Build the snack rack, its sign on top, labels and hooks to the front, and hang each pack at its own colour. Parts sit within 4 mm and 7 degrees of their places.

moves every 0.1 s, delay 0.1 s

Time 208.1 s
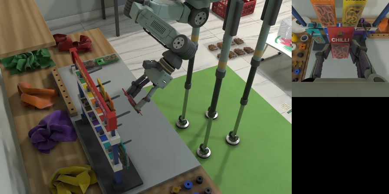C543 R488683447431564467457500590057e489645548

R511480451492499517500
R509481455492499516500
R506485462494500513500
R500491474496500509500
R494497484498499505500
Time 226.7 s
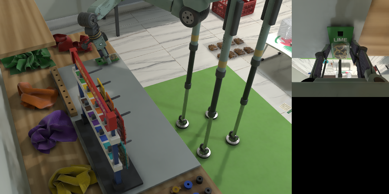C543 R446733582526596513456500590057e482666648

R501486495499500502508
R503481488498500505500
R505477476495500509500
R507476465493500513500
R508476460492500515500
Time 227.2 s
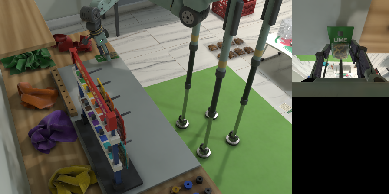C543 R447724576518598509456500590057e483661648

R508475458492500516500
R508475457492500516500e498489492
R508475457492500516500e497488489
R508476456491500516500
R509475455491500516500
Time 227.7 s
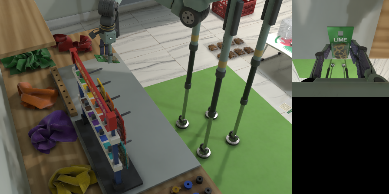C543 R451711554488599495456499590057e483653644

R510476455491500516500e494487479
R510477455492500516500e488499475
R510476453492500516500e487498470
R510477454492500516500e487499467
R510477453491499517500e487501463
